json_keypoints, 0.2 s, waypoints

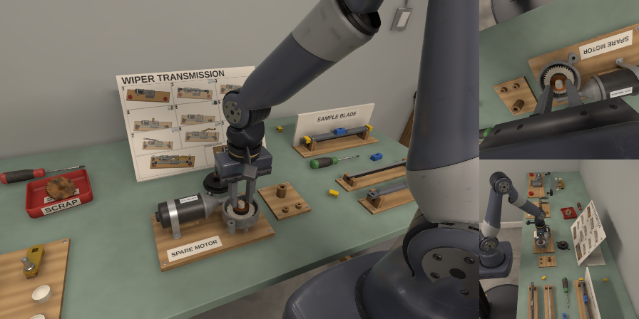R 382 151 946, 0 0 -100, 2 100 0, 28. Base. Camera -22 348 1359, 75 -35 -56, -40 -92 4
{"arm": {"points": [382.9, 151.2, 1066.2, 381.9, 127.5, 946.2, 382.9, 175.1, 946.3]}, "base": [0.0, 0.0, 0.000]}

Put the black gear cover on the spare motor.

{"arm": {"points": [389.7, 150.8, 1085.5, 387.2, 127.4, 965.5, 391.9, 174.7, 965.6]}}
